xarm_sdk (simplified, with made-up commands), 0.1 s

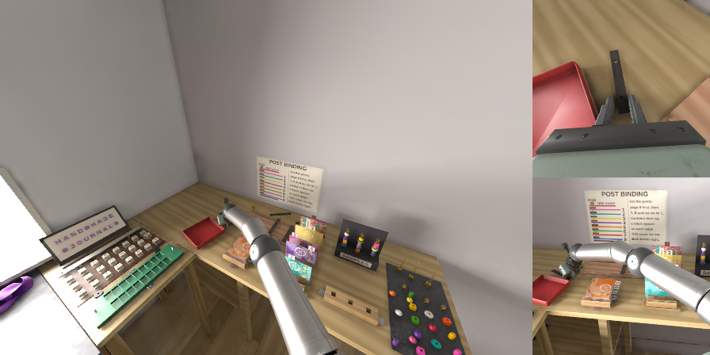R 865 271 16, 58 21 -79, 34 -94 0, 26. Base. Camera 23 138 736, 88 -11 -46, -12 -99 0
arm.set_servo_cartesian([865.4, 270.6, 15.6, -180.0, -37.9, 19.8])
arm.set_gripper_position(199)
base.move(0.0, 0.0, 0.0)

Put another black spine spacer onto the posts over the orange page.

arm.set_servo_cartesian([865.6, 270.1, 14.7, -179.7, -37.4, 23.6])
arm.set_gripper_position(198)
base.move(-0.1, 0.1, 0.0)
